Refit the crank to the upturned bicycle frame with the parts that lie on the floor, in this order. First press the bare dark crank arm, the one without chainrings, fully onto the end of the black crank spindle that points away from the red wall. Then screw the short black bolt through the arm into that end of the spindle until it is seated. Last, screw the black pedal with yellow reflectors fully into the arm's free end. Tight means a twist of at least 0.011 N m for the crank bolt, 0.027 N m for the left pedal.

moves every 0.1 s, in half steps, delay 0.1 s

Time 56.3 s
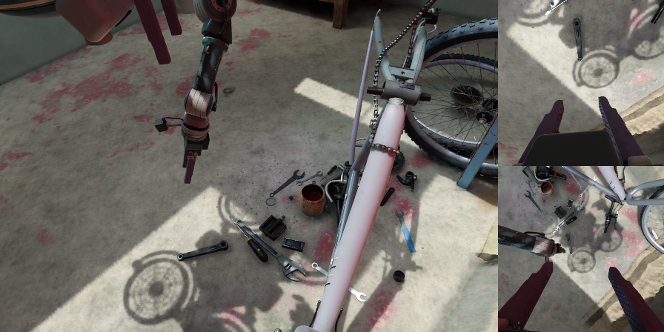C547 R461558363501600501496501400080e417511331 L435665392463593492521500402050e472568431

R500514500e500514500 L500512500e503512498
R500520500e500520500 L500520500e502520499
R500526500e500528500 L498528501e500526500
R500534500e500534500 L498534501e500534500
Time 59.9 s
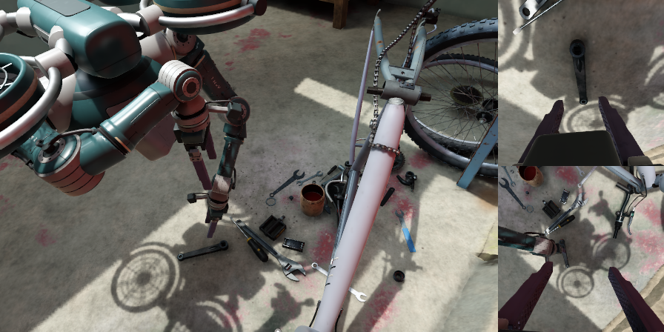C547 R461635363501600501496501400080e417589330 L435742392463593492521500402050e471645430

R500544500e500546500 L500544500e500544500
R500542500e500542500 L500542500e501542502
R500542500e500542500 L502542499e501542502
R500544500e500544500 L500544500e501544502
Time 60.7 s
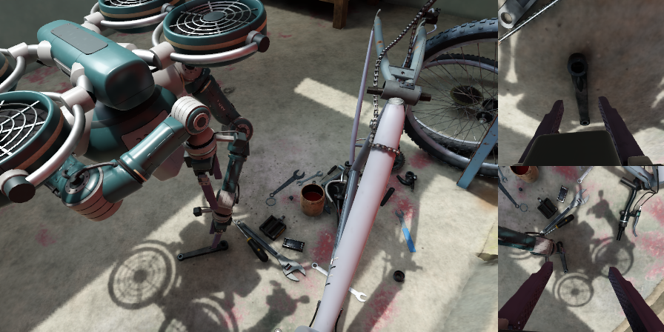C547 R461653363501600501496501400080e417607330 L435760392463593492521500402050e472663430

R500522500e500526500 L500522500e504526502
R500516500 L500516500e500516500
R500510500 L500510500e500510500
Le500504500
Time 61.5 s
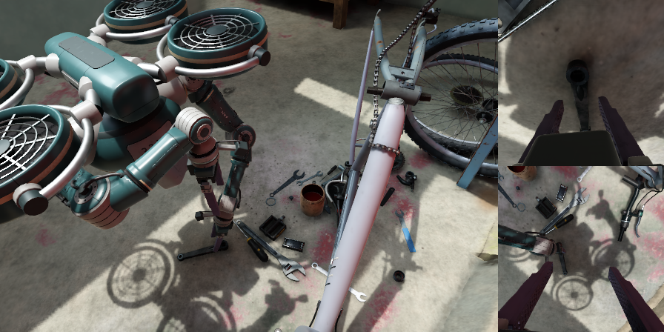C547 R461658363501600501496501400080e418611331 L435764392463593492521500402050e472667430

L493512500
L487520499
L486524498
L486528498
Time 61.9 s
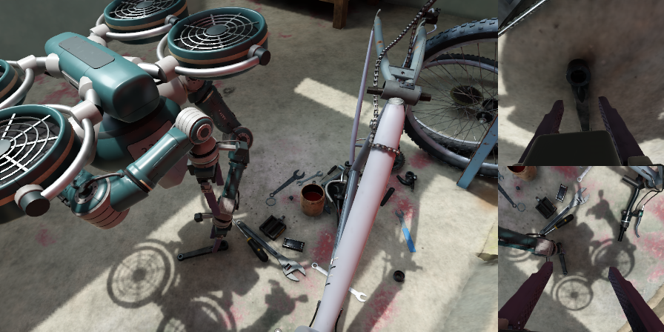C547 R461658363501600501496501400080e418611331 L433768392463593492521500402050e468669429

L486530498
L488528496
L490522497
L494514499
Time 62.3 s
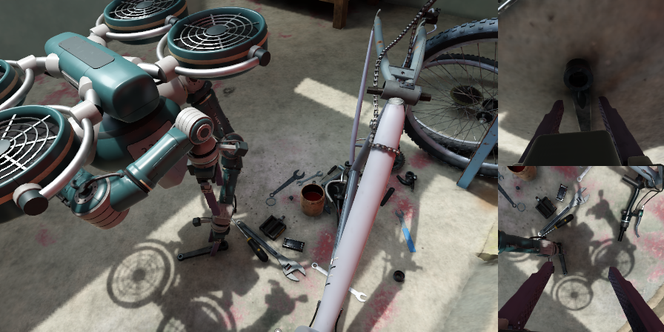C547 R461658363501600501496501400080e418611331 L430774391463593492521500402050e461672426

L497508500
L500504500
hold
hold
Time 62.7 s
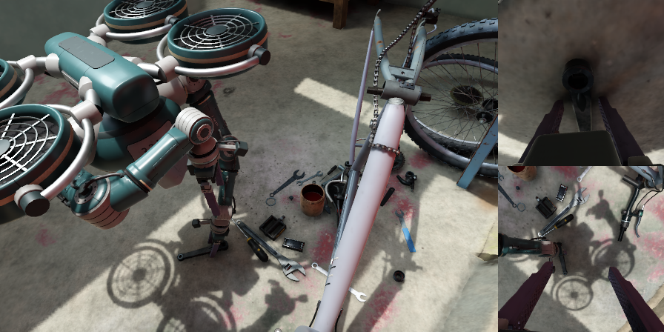C547 R461658363501600501496501400080e418611331 L430775391463593492521500402050e459672425

L500500500500498500460
L500500500500498500460
L500500500500500500460
L500500500500500500460
L500500500500500500462
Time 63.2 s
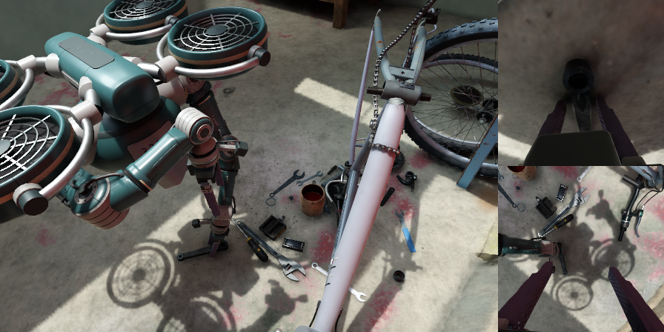C547 R461658363501600501496501400080e418611331 L429775391463593492522500402034e460672425

hold
hold
hold
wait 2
L500496503
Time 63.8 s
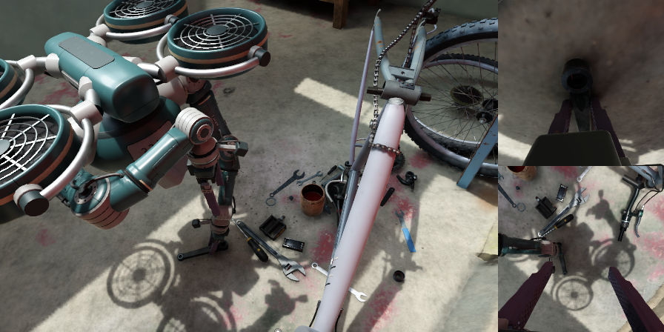C547 R461658363501600501496501400080e418611331 L429775391463593491522500402027e460672425

L500488503
L500476500
L503464500
L502446503
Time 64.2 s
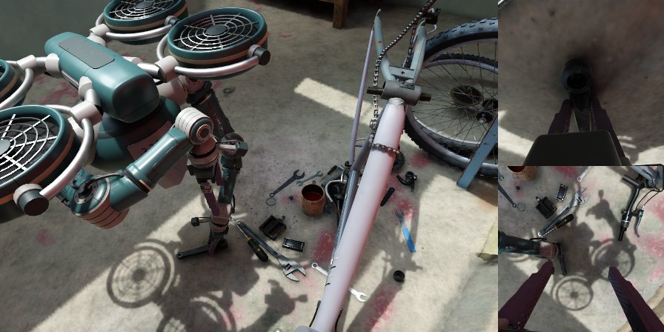C547 R461658363501600501496501400080e417611331 L430770392464593492522500402027e465671428

L501436509e557474525
L500434514
L500440514
L501454512
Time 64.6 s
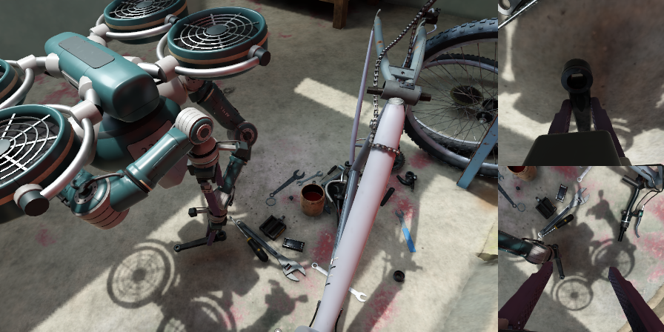C547 R461658363501600501496501400080e417611331 L430757394464593492522500402027e476665434

L499470506
L497484502
hold
hold
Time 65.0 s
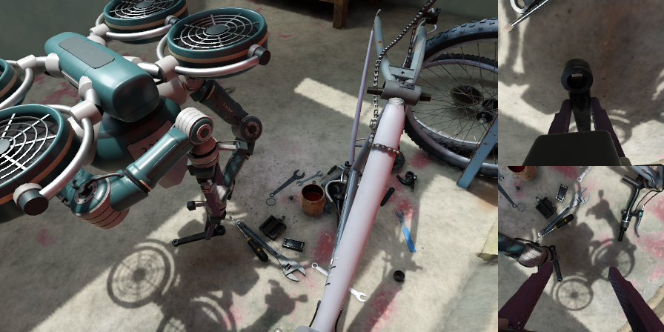C547 R461658363501600501496501400080e417611331 L430753395464593492522500402027e478664436

L500500500
L500498500
R500492500e500490500 L500490500e502490499
R500478500e500476500 L500478500e502476499
R500462500e500462500 L500462500e502462499
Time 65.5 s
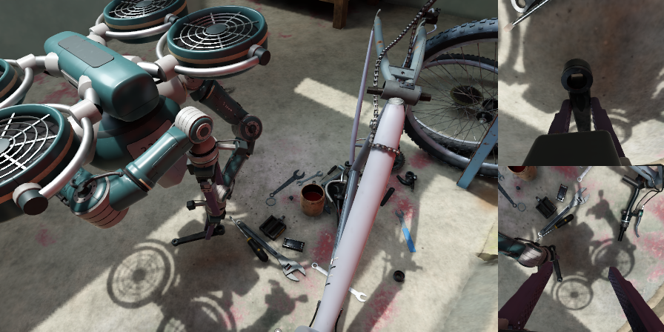C547 R461656363501600501496501400080e417609331 L430751395464593492522500402027e478662436

R500450500e500454500 L502450499e504454502
R502444499e501450502 L502442499e505452504
R502452499e501454502 L500450500e504454502
R500458500e500458500 L500458500e502456499
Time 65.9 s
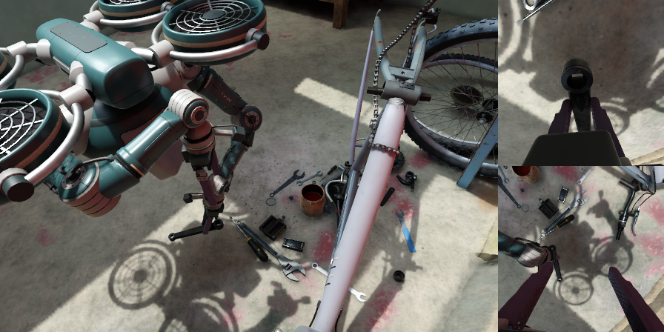C547 R461645363501600501496501400080e418599331 L430740395464593492522500402027e479652436

R500460500e500458500 L500458500e500458500
R500458500e500458500 L500456500e501458502
R500460500e500460500 L500458500e500458500
R500458500e500458500 L500458500e500456500
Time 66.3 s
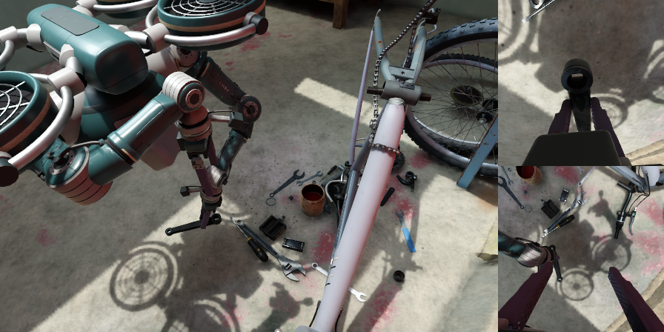C547 R461636363501600501496501400080e418590331 L430732395464593492522500402027e479643436

R500464500e499460498 L500462500e499458498
R500474500e499468498 L500474500e495466496
L500488500
hold
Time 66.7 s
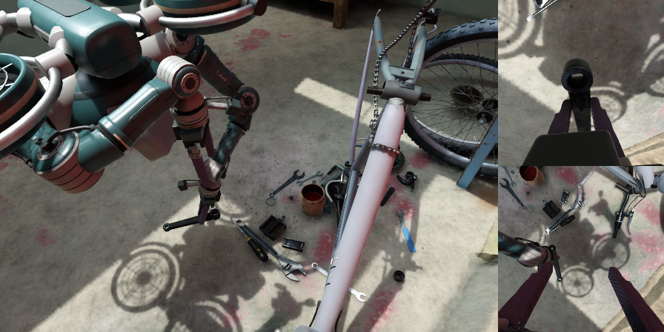C547 R461631363501600500496501400080e418584331 L430726395464593492522500402027e478637435

hold
R500498500
hold
L504498499
L516494498498502497500
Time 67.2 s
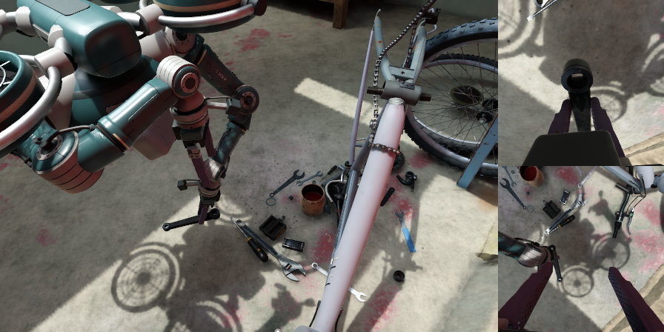C547 R461631363501600501496501400080e417584331 L430726395464593492522500402027e478637436

R500500500 L533490498497504492500
L560482499494506485500
L584476497494508477500
L601470497493508473500
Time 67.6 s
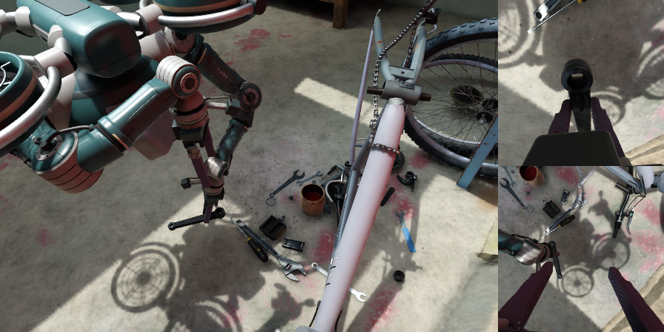C547 R461631363501600501496501400080e417584330 L439724395471595490518495402027e483633438

L608466497492508471500
L611462497492508469500e535458522
L606458498492508469500
L605454499492508469500
